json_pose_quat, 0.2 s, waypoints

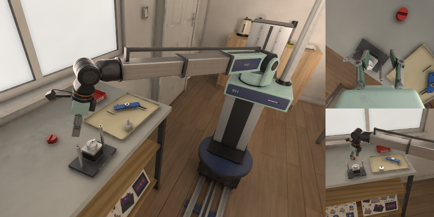R 898 -524 128, 19 -22 -96, -73 -69 1, 54. Camera 1248 -21 604, -75 -35 -56, -47 88 7
{"arm": {"position": [0.898, -0.524, 0.128], "rotation": [0.063, 0.909, -0.391, 0.131], "gripper": 0.054}}

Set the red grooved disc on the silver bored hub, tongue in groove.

{"arm": {"position": [0.897, -0.571, 0.117], "rotation": [0.129, 0.865, -0.401, 0.271]}}
